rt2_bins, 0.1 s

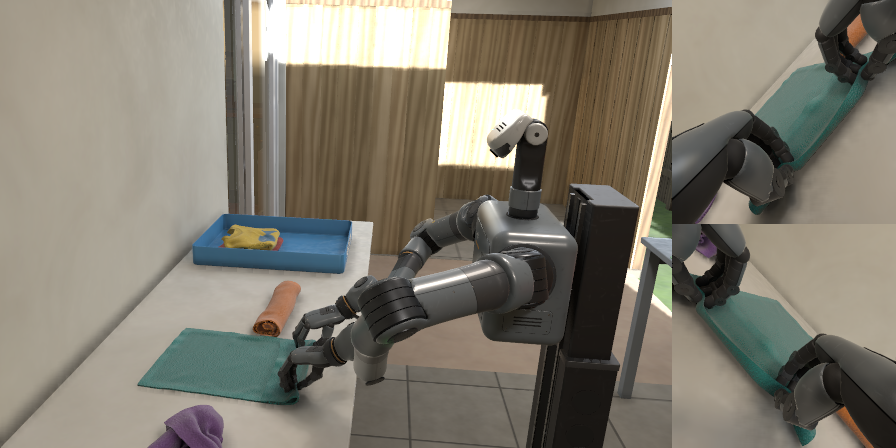R 529 -101 819, 28 -1 -96, 93 25 27, 1, tips 19 44 119, 25 61 123, 6 63 122, -14 62 121. L 528 70 820, 27 0 -96, -92 29 -26, 0, tips 18 -45 118, 25 -61 123, 6 -60 122, -14 -62 121. Base. Camera 332 1263 1605, 9 -95 -30, -99 -11 3

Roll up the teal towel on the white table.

0 129 128 128 128 122 128 255 128 129 128 128 127 128 128 128 128 128 128 128 128 128 128 128 123 128 255 128 127 128 128 129 128 128 129 128 128 129 128 128 128 128
